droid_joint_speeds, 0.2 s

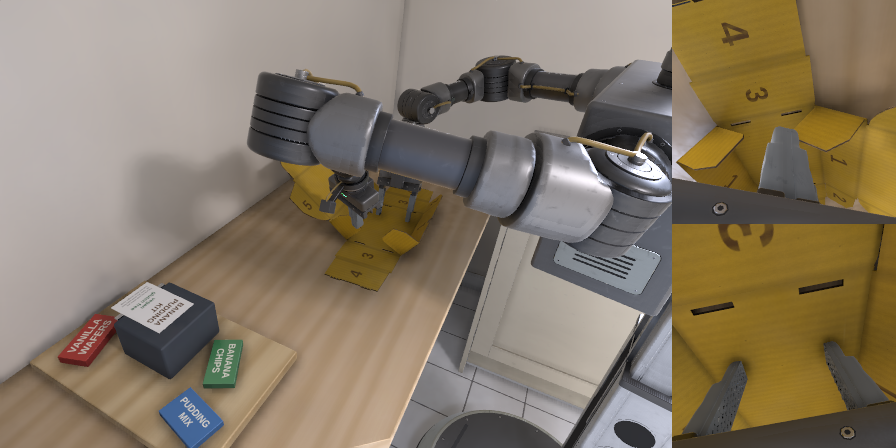R joints 85 20 -100 88 -62 8 53, 523 -64 922, -10 33 -94, -96 -29 0, 70. L joints 102 31 -112 111 -52 3 69, 505 130 1000, 7 -32 -95, 98 -17 13, 0. Torso joints 795. Base. Camera 49 785 1517, 52 -65 -55, -77 -63 3

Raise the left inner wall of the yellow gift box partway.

[0.02, 0.00, 0.01, 0.01, -0.01, 0.01, 0.01, 0.36, 0.37, -0.10, -0.34, 0.23, -0.24, 0.19, -0.93, 1.00, -0.011, 0.000, 0.000, 0.00]
